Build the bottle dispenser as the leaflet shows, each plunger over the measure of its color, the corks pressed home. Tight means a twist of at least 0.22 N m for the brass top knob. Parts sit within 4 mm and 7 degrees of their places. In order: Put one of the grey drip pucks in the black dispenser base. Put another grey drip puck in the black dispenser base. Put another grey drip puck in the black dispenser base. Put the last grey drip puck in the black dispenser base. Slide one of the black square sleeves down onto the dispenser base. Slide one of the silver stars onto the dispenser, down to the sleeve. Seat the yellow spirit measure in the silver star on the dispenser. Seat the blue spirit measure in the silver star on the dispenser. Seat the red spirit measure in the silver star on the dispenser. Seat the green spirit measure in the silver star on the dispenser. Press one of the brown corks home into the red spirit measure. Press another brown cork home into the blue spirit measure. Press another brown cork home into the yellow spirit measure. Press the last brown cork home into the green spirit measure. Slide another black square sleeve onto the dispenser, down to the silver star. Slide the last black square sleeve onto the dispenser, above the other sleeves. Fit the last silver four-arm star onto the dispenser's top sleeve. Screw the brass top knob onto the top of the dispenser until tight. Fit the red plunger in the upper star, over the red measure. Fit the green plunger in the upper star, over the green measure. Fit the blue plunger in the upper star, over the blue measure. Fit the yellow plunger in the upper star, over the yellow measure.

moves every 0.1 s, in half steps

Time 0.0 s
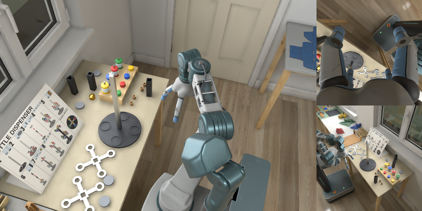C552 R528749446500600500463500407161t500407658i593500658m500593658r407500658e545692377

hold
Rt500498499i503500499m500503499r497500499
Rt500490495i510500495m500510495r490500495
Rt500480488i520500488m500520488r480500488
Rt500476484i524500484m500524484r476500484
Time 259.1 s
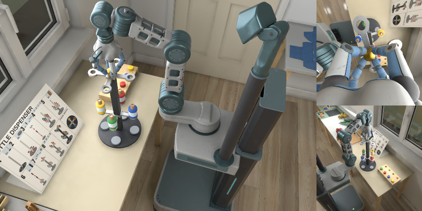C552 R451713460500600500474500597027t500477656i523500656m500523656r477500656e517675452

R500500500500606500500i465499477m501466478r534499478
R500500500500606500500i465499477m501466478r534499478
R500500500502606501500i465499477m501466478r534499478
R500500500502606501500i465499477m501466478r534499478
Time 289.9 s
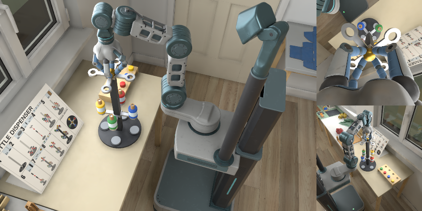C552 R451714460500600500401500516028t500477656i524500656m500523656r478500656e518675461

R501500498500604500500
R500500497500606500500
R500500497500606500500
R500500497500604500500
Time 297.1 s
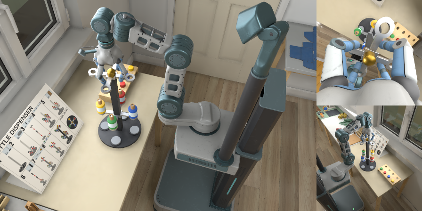C552 R451719460500600500552500585077t500452658i547500657m500548658r453500658e518675446

hold
R501500498500500500500
R501500498500508500500
R500500500500518500500
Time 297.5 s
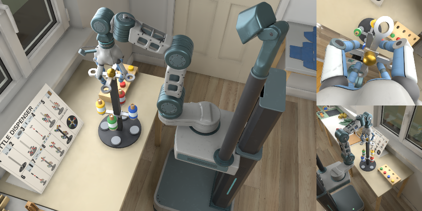C552 R451719460500600500556500583076t500452658i548500657m500548658r453500658e518675446

R500498500500524500500
R500498500500522500500
R500500500500512500500
R500500500500504500500
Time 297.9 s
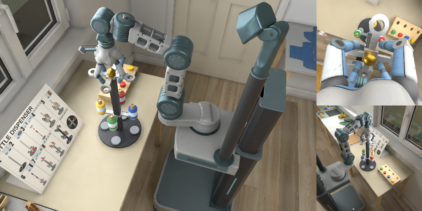C552 R451718460500600500566500575076t500452658i548500657m500548658r453500658e518675445

hold
R500500500
hold
R500490500
R500470500
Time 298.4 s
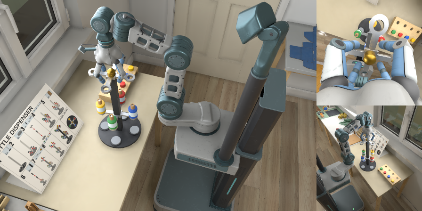C552 R451717460500600500566500575076t500452658i548500657m500548658r453500658e517675445

R500454500
R500448500
R497456513500498500500
R494470532500494500500t500502500i499500500m500499500r501500500
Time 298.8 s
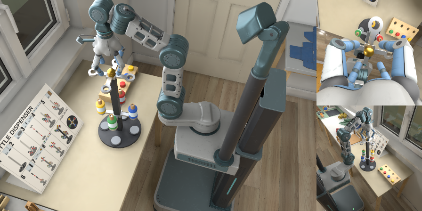C552 R450707461500600500565500576076t500452658i548500657m500548658r453500658e513675447

R494482555500486500500t500504499i495500499m500495499r505500499
R488490574500478503500t500510498i486500497m500486497r514500497
R486498582502474504500t500505500i495500500m500495500r505500500
R487504585503470503500t500505501i496500501m500496501r504500501
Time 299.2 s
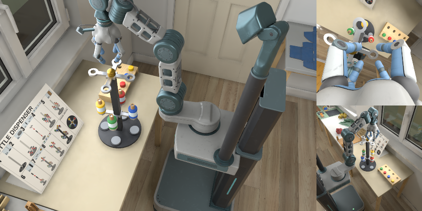C552 R448705477498600500552501585061t500460657i539500656m500539656r461500656e509675454

R485510584503466503500t500503501i498500501m500498501r502500501
R482518584505464504500t500504501i497500501
R482530581505464504500t500505500i496500500m500495500r505500500
R482542576505462504500t500504499i495500499m500495499r505500499
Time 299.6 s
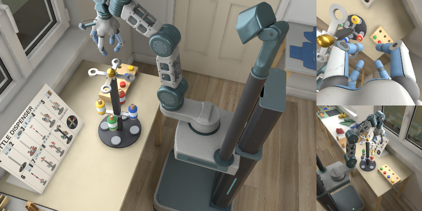C552 R444710495496600502527499596053t500464658i537500657m500536657r464500657e506676463

R482554566505462504500t500512495i482500494m500482494r518500494
R484562557505462504500t500505498i494500498m500494498r506500498
R490562544505466504500t500509498i487500496m500487496r513500496
R494554532505472504500t500494503i508500503m500508503r492500503e519498524
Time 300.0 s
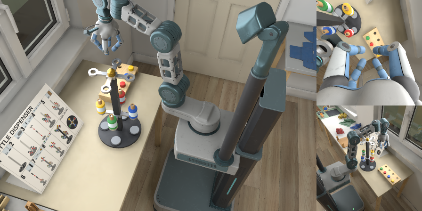C552 R441723506493600503501497600033t500473655i525500654m500525654r476500654e506676469

R495548525503478503500e527500540
R498550524503478503500e527500543
R500570528503472503500m500505502r495500502e524500533
R501590530505468504500i502500501e519500524
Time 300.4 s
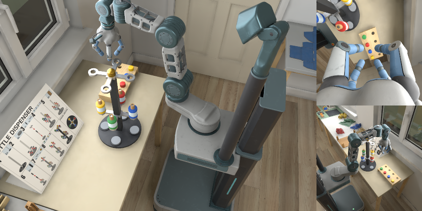C552 R441736512491600504482494598049t500466657i534500657m500534657r466500657e511676477

R504602532505470504500t500499500e510500519
R510606532503476503500e505502519
R513608531502488501500
R514608530502496501500
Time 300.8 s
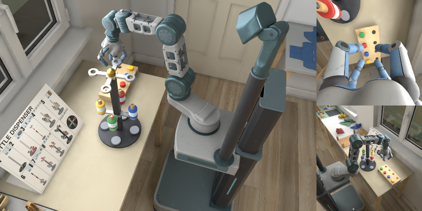C552 R442756518490599505469492595050t500465657i535500658m500535658r466500658e511677481

R515608528
R520606527
R520606527
R521606525
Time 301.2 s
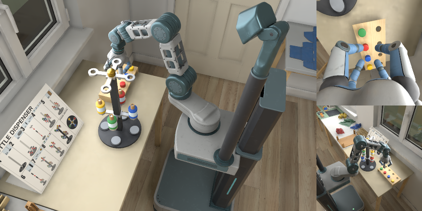C552 R447782525490599505468492594050t500465657i535500658m500535658r466500658e506679487

R518596522
R516582518
R513560513
R509540508
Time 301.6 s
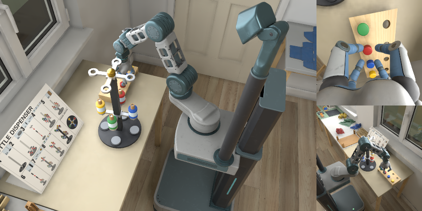C552 R450798528489599505468492594050t500465657i535500658m500535658r466500658e500684494

R505520504
hold
hold
hold
R498514499
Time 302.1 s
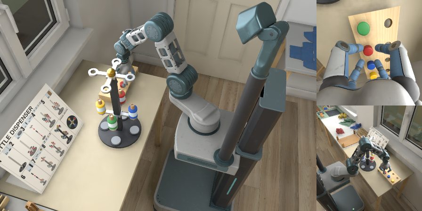C552 R450799529489599505468491594050t500465657i535500658m500535658r466500658e500684496

R498528499t500506500i494500500m500494500r506500500
R500536500t500512500i488500500m500488500r512500500
R501532498t500512500i488500500m500488500r512500500
R501518498t500506497i490500496m500489496r511500496
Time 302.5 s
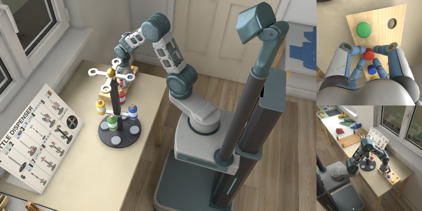C552 R450806528489599505468492594032t500475658i526500658m500526658r474500658e496687498

Rt500501500i496500500m500499500r501500500
Rt500508497i489500495m500488495r512500495
Rt500517493i477500489m500476488r524500488
Rt500519491i473500485m500471485r529500485
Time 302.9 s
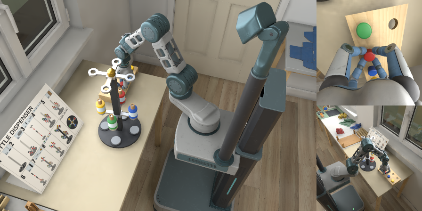C552 R450807528489599505468491594028t500477657i523500657m500524657r476500657e496687498

Rt500517491m500473485r527500485
R500500500t500516492i475500486m500474486r526500486
Ri476500487r525500486
hold
R500490500
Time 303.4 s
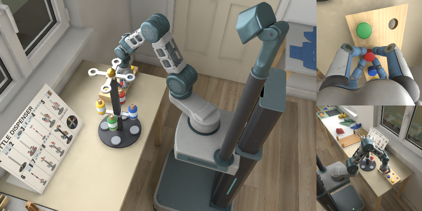C552 R450807528489599505468491594027t500478656i523500657m500524657r477500657e496687498

R500472500
R500456500
R500444500
R501432496
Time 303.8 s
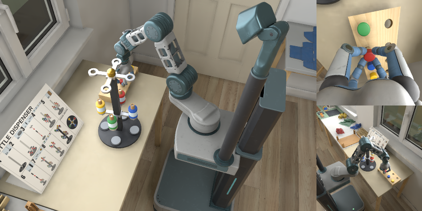C552 R450798528489599506468491594027t500478656i523500657m500524657r477500657e500684495

R505418491t500517491i473500485m500472484r528500484
R507404485t500519490i470500482m500469481r531500481
R508394481t500521489i467500480m500466479r534500479e558474465
R509390479t500521488i467500479m500465478
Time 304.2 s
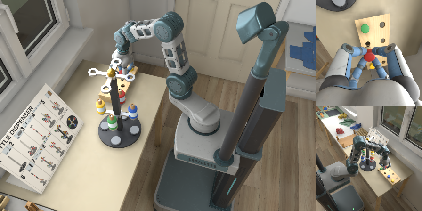C552 R451779525489599506468491594027t500478656i523500657m500523657r477500657e511678487

R511390480
R508390478
R508388478498502499500i467500479r535500478
R509388479498506499500t500522488i466500478m500464477r536500477
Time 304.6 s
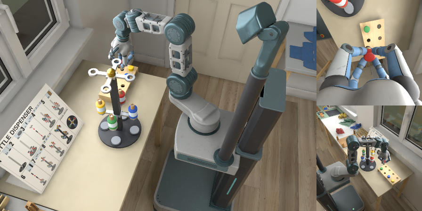C552 R453758521489599506469491594026t500478656i522500657m500523657r477500657e521675480

R509388479498508499500i465500478
R508390478498510499500m500464476
R506390477498512496500
R505390475498512496500
